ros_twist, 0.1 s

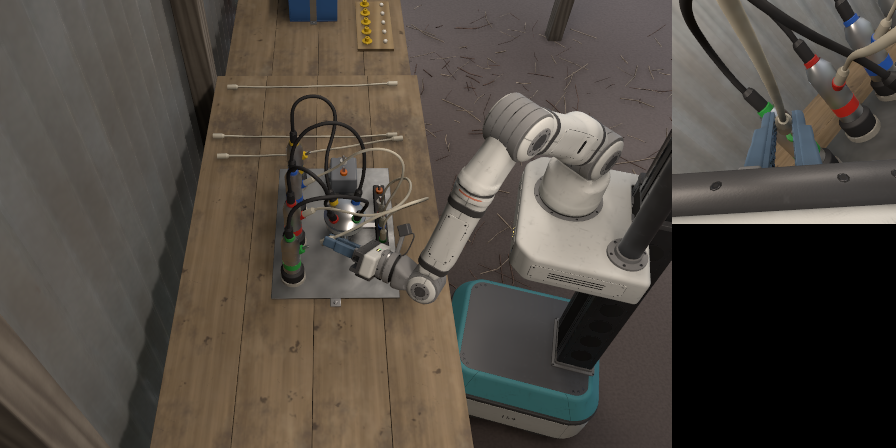R 566 350 1009, 98 -21 1, -17 -80 -58, 14. Base. Camera 332 1122 2057, 18 -61 -77, -96 -28 0

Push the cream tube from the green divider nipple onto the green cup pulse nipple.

twist: {linear: {x: 0.075, y: 0.017, z: -0.062}, angular: {x: -0.05, y: 0.04, z: -0.04}}
gripper: {position: 0.000}
cmd_vel: {linear: {x: 0.000, y: 0.000}, angular: {z: 0.00}}
